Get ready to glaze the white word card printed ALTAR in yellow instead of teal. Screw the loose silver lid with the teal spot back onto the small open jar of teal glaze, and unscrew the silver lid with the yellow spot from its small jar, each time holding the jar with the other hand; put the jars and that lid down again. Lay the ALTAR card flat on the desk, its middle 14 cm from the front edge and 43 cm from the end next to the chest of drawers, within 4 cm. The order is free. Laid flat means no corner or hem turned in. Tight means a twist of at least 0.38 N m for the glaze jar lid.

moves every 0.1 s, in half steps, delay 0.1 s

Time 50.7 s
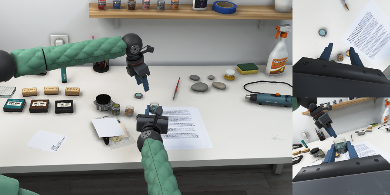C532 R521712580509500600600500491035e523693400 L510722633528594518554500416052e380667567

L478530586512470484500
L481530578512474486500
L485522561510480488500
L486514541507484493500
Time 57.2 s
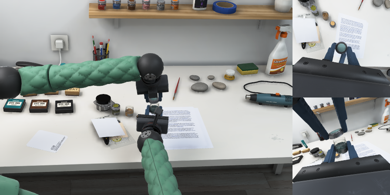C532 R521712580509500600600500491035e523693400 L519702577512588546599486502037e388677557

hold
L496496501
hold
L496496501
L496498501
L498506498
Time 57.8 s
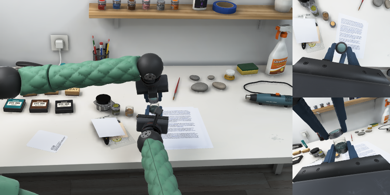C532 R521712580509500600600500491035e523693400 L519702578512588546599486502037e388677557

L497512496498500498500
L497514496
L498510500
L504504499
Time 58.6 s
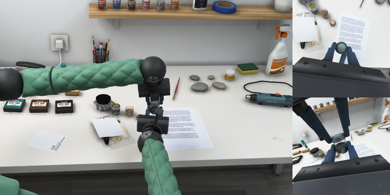C532 R521713580510501600600500490035e523693400 L521706577506589546600492502037e392677555

L502502498502500516500
L496500499501500510500
L492502499
L490502501
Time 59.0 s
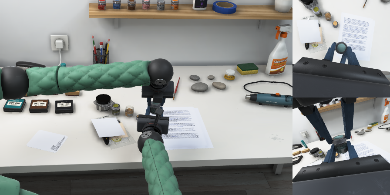C532 R521713580509501600600500491035e523693400 L521707577500588547600499502037e395675553

hold
hold
hold
L493490497499500490500
L491482497497502478500
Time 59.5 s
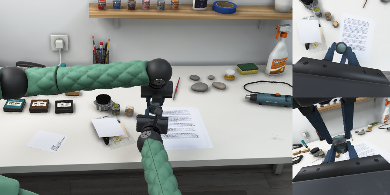C532 R521713580509501600600500491035e523693400 L521707577500588547600498502037e393676554

L490484498497500480500e477514509
L493492497498500486500
L497500496
L499504496
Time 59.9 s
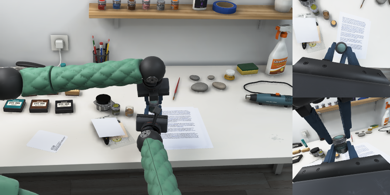C532 R520712580509500600600497491035e523693400 L520705577509588546599489501037e389678556

L504502497
L506500497
L506500497500500502500
L505500495501500510500
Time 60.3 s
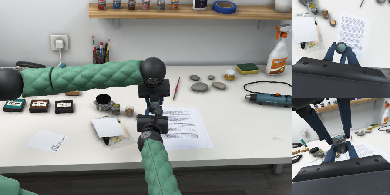C532 R521712580509500600600498491035e523693400 L521706577508588546599490501037e391677555

R494494501501500504500 L503502495502500514500
L501504496500500516500
L496506499
L491506497
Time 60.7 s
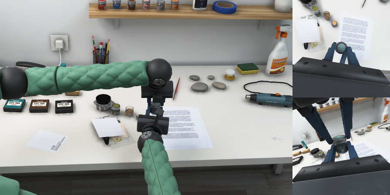C532 R521713580510500599599502490035e522694400 L521707577500588547600499502037e395674553

hold
L494504499501500504500
hold
L495504497
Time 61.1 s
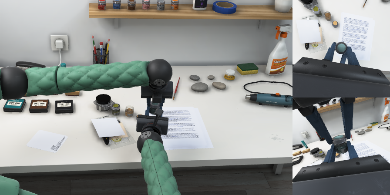C532 R521713580510501600600502490035e522694400 L521707577500588547600499502037e395675553

L495504497499500504510
L495502497
L496500499496502503500
L496498499486502502500
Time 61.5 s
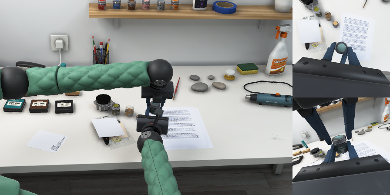C532 R521712580509500600600500491035e523693400 L521707577499589546600500502047e395675553

L496494503474500502500
R496496499 L498496500468500503500
L498498498466500501500
L497496496467500499500e520490487
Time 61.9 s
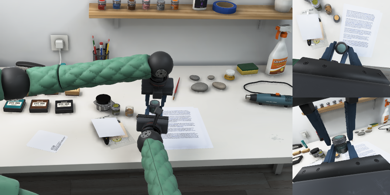C532 R521712580509500600600500491035e523693400 L521707577498596527600502501047e396675552

L496496499465500499500
L496496499465500499500
L497498496469496498500
L498498498482474499500
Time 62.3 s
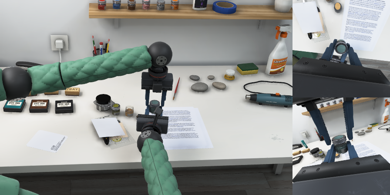C532 R521712580509500600600500491035e523693400 L521708577499600503600501502047e398674550

L498498498494448499500
L498496498500430500500
L496496499500422500500e521502479
L496496499500420500500
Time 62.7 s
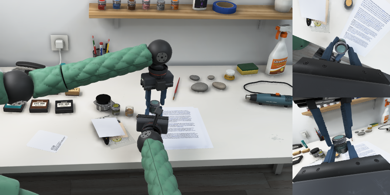C532 R521712580509500600600500491035e523693400 L521708577499600499588502547047e400677548

L496498501500422500500
L498496498500420500500
L498496498502422500500
L497496496502430500500e519500481
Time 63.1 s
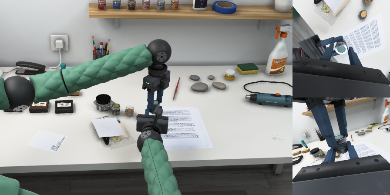C532 R521712580509500600600500491035e523693400 L521708577500600499548501588047e401680544

L498496498500442500500
L496496501500466500500
hold
hold
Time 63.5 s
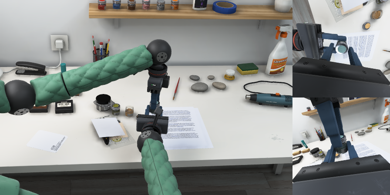C532 R521712580509500600600500491035e523693400 L521708577500600499522501598047e402682542

L498496500500500500485
hold
hold
hold
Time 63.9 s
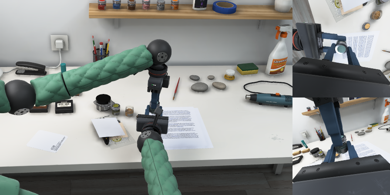C532 R521712580509500600600500491035e523693400 L521708577499600499522501598037e402681542

hold
L496496499500500498494
hold
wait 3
R496494501500494500500 L498496498500528500500
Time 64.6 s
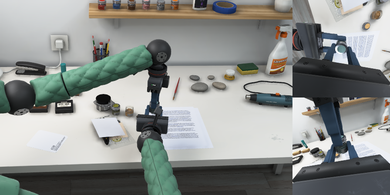C532 R521712580509500600600500491035e523693400 L521708577500600499522501598037e402682542

R494494503500488500500 L498498498500558500500
R494494503500484500500 L496498499500582500500
R492492503500482500500 L496496499500594500500e504466516
R494494501500482500500 L495496497500602500500
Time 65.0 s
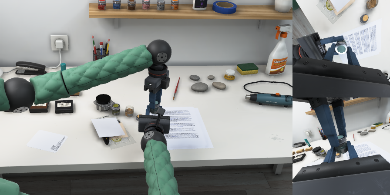C532 R520712581500500600600500500035e516704399 L521708577500600499562501579037e400679546

R496496501500482500500 L495498497500604500500
R496496501500482500500 L498498498500604500500
R496494501500480500500 L498496498500604502500e511464508
R496494501500480500500 L496496499500604502500
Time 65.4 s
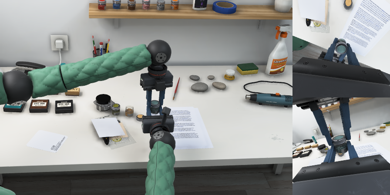C532 R520712580486500599599500514035e505716402 L521708577500600500599500513037e398674550

R496494501500482500500 L496498499500604502500
R496494501500482498500 L496496501500604502500
R496494499500480498500 L496496499500602500500e513468506
R496494499500480498500 L496496499500602500500
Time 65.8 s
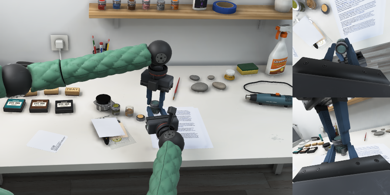C532 R520712580472500596596500528035e502718406 L521708577500600501581501441037e397670554

R496494499500480498500 L496498501500604502500
R496496499498480498500 L496498501500604502500
R496496499498480500500e506482538 L496498501500604502500
R496496499500482498500 L496498499502602502500
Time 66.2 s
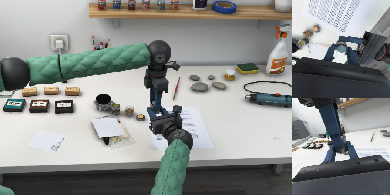C532 R520712580457500590590500543035e503716410 L521708577500600500517500401037e395666557

R495494497500482498500 L498498498502602500500
R495494497498480498500 L496498499502602500500e514474500
R494494499498480500500 L496498501502604502500
R494494499500482500500 L496498501502604500500
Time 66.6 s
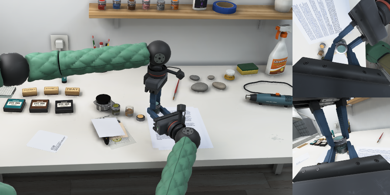C532 R519712579445500583583500555035e504713416 L521708577501600501444501417037e394662559

R493498497498482498500 L498500498502602500500
R493496497498480498500 L498498498502602500500
R493494497498480500500 L498498498500604500500
R494496499498480500500 L498498500500604500500e517480491
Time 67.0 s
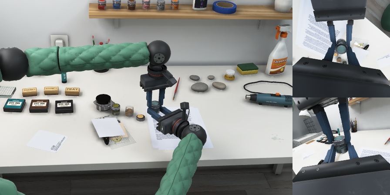C532 R519712579433500575575500567035e504709422 L521708577501600500402501478037e394659560

R494494499500480500500 L498498500502602498500
R494494499500482500500 L498498498502592498500
R494494499500484500500 L498498498500580498500
R494494499500488500500 L498498498500566500500
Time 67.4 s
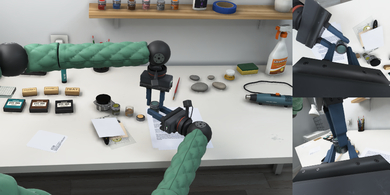C532 R518712579424500565565499576035e505705429 L521708577501600500412501547037e393656562

R494496499500488500500 L496498499500554500500
R493496497500488500500 L498498498500544498500
R494496499500490500500 L496498499500538498500
R496496499500492500500 L495500497500526500500
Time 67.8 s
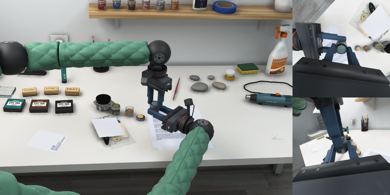C532 R518712579421500561561500579035e505704431 L521708577501600500433501574038e393655562

hold
L497498496
hold
R496496499498496500529
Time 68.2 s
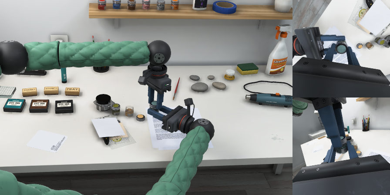C532 R518712579420500560560499580035e505703432 L521708577501600500438500578037e394655562

hold
hold
L496496501
L494494503
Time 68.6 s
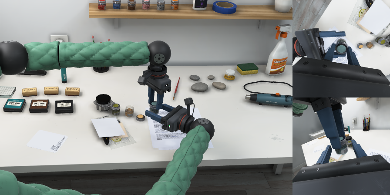C532 R518712579419500559559500581064e505703432 L521709577501600500440501580037e393655562

R507496491e502482524 L483494511
R515496482e507482517 L469494521
R514492472 L453496537
R503488463 L443498549e469504521
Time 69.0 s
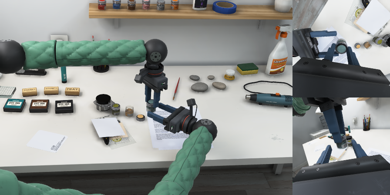C532 R520712575419500559559500581064e507702430 L515708582501600500439500580037e388656566

R494482460 L443504563e470502519
R490482459 L447510577500498500500e477504511
R487484466 L450518584e487506506
R490488473 L453524590500498500500e490506501
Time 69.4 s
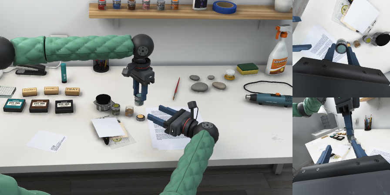C532 R519709567419500559559500581064e509705420 L504711597500600500439501579037e378656572

R492494487 L455524590e498506498
L455524590e503504495
R498496498 L453522592500498500500e507502493
L452526588e515502492
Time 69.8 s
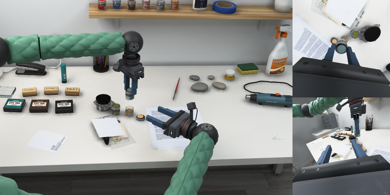C532 R518709566419500559559500581064e509706418 L495717617500600499438501578037e374656574

L459536577
L468548559
L482560531502498500500
L489566510
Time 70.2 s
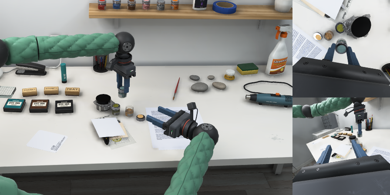C532 R519709566419500559559500581064e509706417 L488728630500600499437501578037e374659573

L496556499
L496542499500500500500
L498526498
L495520497500500500513
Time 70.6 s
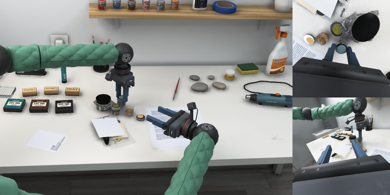C532 R519709566419500559559500581064e509706418 L488738630500600499437501578037e376664570

L496510499
hold
R496496501
hold
hold
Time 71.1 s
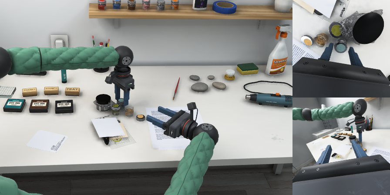C532 R518708566419500559559500581064e509706418 L488740630500600499437501578050e376664570

R498496498
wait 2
L497496496
hold
R498498500
hold
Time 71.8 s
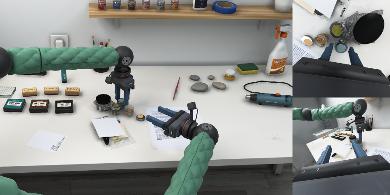C532 R519709566419500559559500581064e509706418 L488740630500600499437501578050e376664570

hold
hold
L496482499
L496466499
L498446498
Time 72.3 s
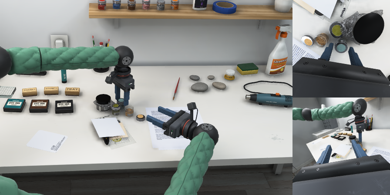C532 R519709566419500559559500581064e509706418 L488738630500600499437501578050e375663571

L497434492
L498426484e514470502
L499422478e510468502
L502426473
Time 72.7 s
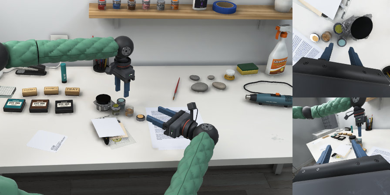C532 R519709566419500559559500581064e509706418 L488725628500600500437500578050e372657575

L500440472
L499456480
L498470486
L499486490
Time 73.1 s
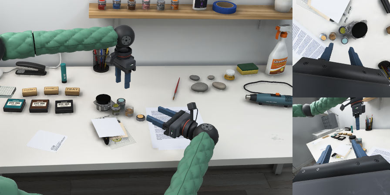C532 R519709566419500559559500581064e509706418 L489713623500600500437500578050e369654577

L497494496
hold
L496496499
hold
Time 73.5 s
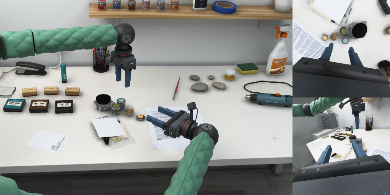C532 R519709566419500559559500581064e509706418 L489712622500600499437501578050e369654577

hold
hold
hold
hold
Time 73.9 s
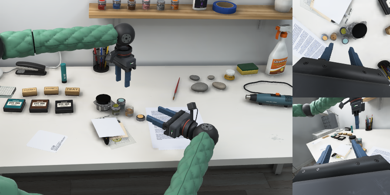C532 R519709566419500559559500581064e509706418 L489712622500600499437501578050e369654577

hold
hold
hold
hold
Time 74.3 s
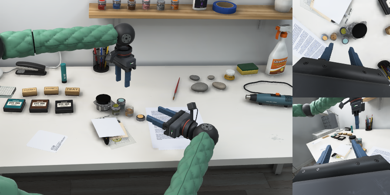C532 R519709566419500559559500581064e509706418 L489712622500600499437501578050e369654577

done
